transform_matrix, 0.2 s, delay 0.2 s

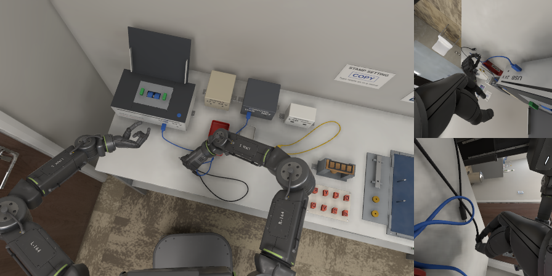R 489 -9 44, 31 59 -74, -87 49 4, 1, tips 11 30 104, 14 49 106, 6 38 53, -8 35 47, -18 34 43. L 587 131 166, 78 -63 2, 57 72 41, 14, tips 13 -21 104, 13 -58 106, 5 -36 62, -8 -34 55, -18 -33 50. Base. Camera 218 -74 1159, 31 -2 -95, -4 -100 1
right matrix: -0.388 -0.870 0.306 0.489 -0.635 0.493 0.595 -0.009 -0.668 0.037 -0.744 0.044; gripper: 0.001; thumb: 0.011 0.030 0.104; index: 0.014 0.049 0.106; middle: 0.006 0.038 0.053; ring: -0.008 0.035 0.047; little: -0.018 0.034 0.043
left matrix: 0.270 0.565 0.779 0.587 0.311 0.715 -0.626 0.131 -0.911 0.411 0.017 0.166; gripper: 0.014; thumb: 0.013 -0.021 0.104; index: 0.013 -0.058 0.106; middle: 0.005 -0.036 0.062; ring: -0.008 -0.034 0.055; little: -0.018 -0.033 0.050
base: 0.000 0.000 0.000

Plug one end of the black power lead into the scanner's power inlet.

right matrix: -0.599 -0.621 0.506 0.503 -0.443 0.783 0.437 0.005 -0.667 0.038 -0.744 0.066; gripper: 0.000; thumb: 0.014 0.039 0.101; index: 0.015 0.041 0.103; ring: -0.008 0.036 0.047; little: -0.018 0.035 0.042
left matrix: 0.270 0.565 0.780 0.587 0.312 0.715 -0.626 0.131 -0.911 0.412 0.017 0.166; thumb: 0.013 -0.020 0.104; ring: -0.008 -0.034 0.054; little: -0.018 -0.033 0.049
